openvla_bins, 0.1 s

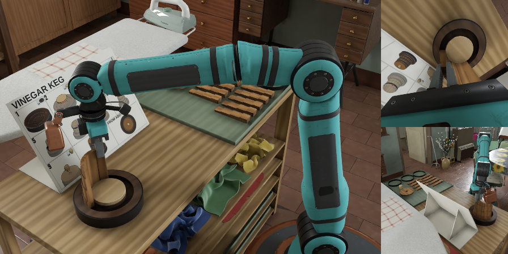R -254 67 1224, 0 80 60, 37 56 -74, 10. Camera 938, 0 -80 -60

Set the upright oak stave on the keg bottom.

128 127 127 128 128 128 58
